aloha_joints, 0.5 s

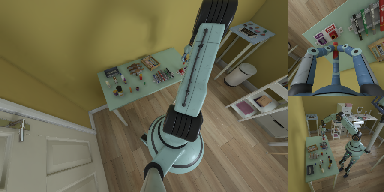R joints 65 45 78 8 51 -81, 245 -556 153, 2 -4 -100, 98 20 1, 9, tips 0 -13 145, 10 6 146, -11 7 146. Torso joints 291. Base. Camera 18 164 744, 34 -33 -88, -70 -72 0
[1.136, 0.792, 1.365, 0.139, 0.896, -1.421, 0.06, 0.000, -0.013, 0.145, 0.010, 0.006, 0.146, -0.011, 0.007, 0.146, 0.291, 0.000, 0.000, 0.000]

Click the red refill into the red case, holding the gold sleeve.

[1.143, 0.932, 1.251, 0.133, 0.913, -1.429, 0.24, 0.000, 0.016, 0.125, -0.026, -0.015, 0.111, 0.025, -0.016, 0.110, 0.291, 0.000, 0.000, 0.000]
